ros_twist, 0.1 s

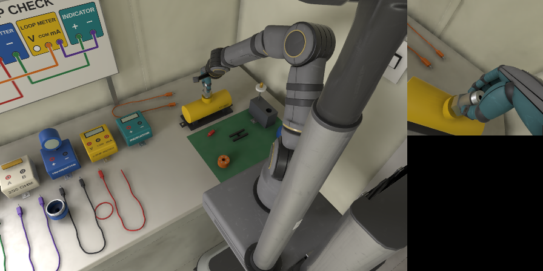R 539 -57 148, 0 -1 -100, 96 -28 0, 20, tips 12 22 104, 18 54 105, 4 54 105. Base. Camera -177 400 882, 54 -34 -77, -52 -85 0

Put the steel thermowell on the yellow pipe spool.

twist: {linear: {x: 0.007, y: 0.000, z: -0.001}, angular: {x: 0.04, y: -0.02, z: -1.81}}
gripper: {position: 0.005}
thumb: {thumb_x: 0.000, thumb_y: 0.000, thumb_z: 0.000}
index: {index_x: 0.000, index_y: 0.000, index_z: 0.000}
middle: {middle_x: 0.000, middle_y: 0.000, middle_z: 0.000}
cmd_vel: {linear: {x: 0.000, y: 0.000}, angular: {z: 0.00}}
